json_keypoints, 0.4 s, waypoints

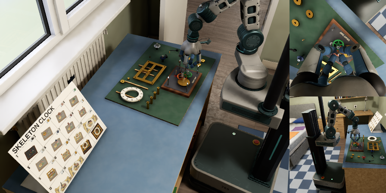R 415 0 128, 1 1 -100, 3 100 1, 18, tips 0 -19 157, 19 0 158, 0 18 158, -19 0 157. Base. Camera -13 1253 1139, 35 -62 -70, -87 -49 0
{"arm": {"points": [413.3, -1.3, 248.4, 414.3, -19.0, 128.2, 415.5, 19.0, 128.7], "thumb": [0.0, -18.7, 157.2], "index": [19.4, 0.0, 157.6], "middle": [0.0, 18.3, 157.6], "ring": [-18.9, 0.0, 157.5]}, "base": [0.0, 0.0, 0.000]}

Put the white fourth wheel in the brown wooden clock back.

{"arm": {"points": [541.2, -75.4, 250.8, 539.2, -94.1, 130.7, 543.8, -55.2, 130.9], "thumb": [0.0, -19.2, 157.5], "index": [19.4, 0.0, 157.7], "middle": [0.0, 18.8, 157.8], "ring": [-19.4, 0.0, 157.6]}}
